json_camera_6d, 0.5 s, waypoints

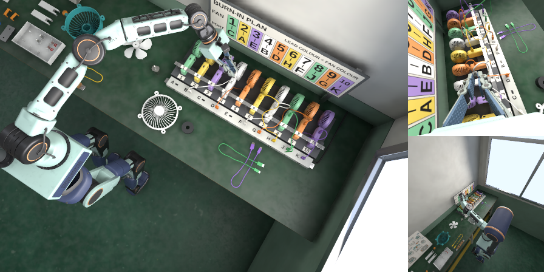R 111 -264 1120, 49 45 75, -53 84 -16, 11. Base. Camera 1232, -1 -20 -98
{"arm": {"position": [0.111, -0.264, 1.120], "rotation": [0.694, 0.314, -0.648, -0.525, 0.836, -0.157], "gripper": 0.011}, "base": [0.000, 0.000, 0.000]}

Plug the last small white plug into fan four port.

{"arm": {"position": [0.103, -0.256, 1.184], "rotation": [0.697, 0.315, -0.645, -0.524, 0.837, -0.158], "gripper": 0.000}, "base": [0.000, 0.000, 0.000]}
